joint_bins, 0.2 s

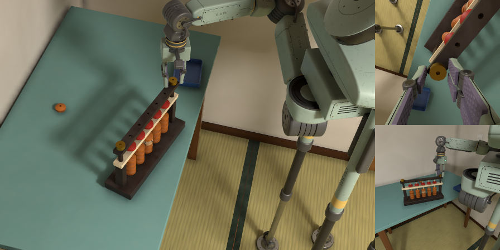R joints 100 111 -74 112 -65 96 -69, 554 -265 971, 0 0 -100, 100 -8 0, 36. Torso joints 609. Base. Camera 886 1045 2300, -19 -63 -75, -98 21 7

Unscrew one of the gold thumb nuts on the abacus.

129 128 128 130 127 126 211 76 129 128 128 128
